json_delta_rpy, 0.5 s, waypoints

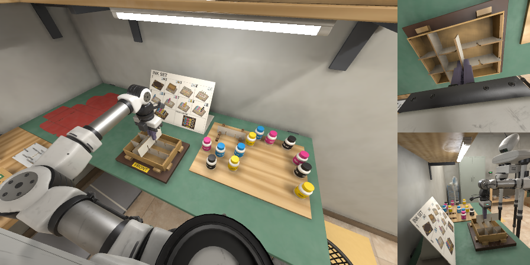R 638 338 126, -1 1 -100, -18 -98 0, 3. Base. Head 14 46. Camera 248 19 623, 68 17 -72, 24 -97 0

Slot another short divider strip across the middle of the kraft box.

{"arm": {"position": {"x": 0.0, "y": 0.0, "z": -4.0}, "rotation": {"roll": -0.2, "pitch": -0.1, "yaw": 0.0}, "grip": 0.12}, "base": {"forward": 0.0, "left": -0.4, "turn_left": 0.0}}
